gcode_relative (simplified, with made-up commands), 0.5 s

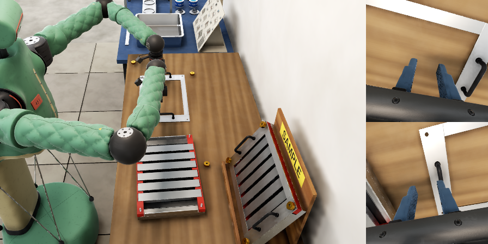R 648 78 95, 0 0 -100, -7 100 0, 35. L 628 333 75, 0 0 -100, -7 100 0, 36. Base. Camera 746 -1233 1154, 1 75 -66, 100 0 2

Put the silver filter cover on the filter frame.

T1 G91 G1 X-0.4 Y22.9 Z-17.1
T2 G91 G1 X-4.3 Y101.7 Z0.2 A-0.1 B-0.2 C-0.3 S35.5
M100 (base) -0.1 -0.1 0.0
